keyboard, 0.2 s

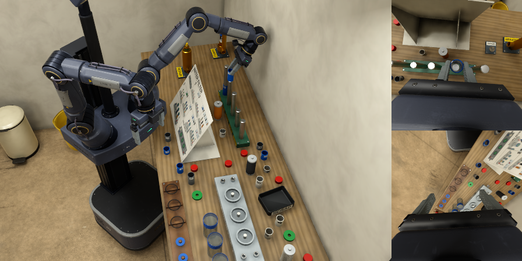R -186 982 917, 0 100 0, 65 0 76, 110. L 160 1157 1497, -54 83 -10, -18 0 98, 31. Base. Camera 1416, -1 73 68, 100 2 0

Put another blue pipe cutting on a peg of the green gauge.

L> d1 f20 x30
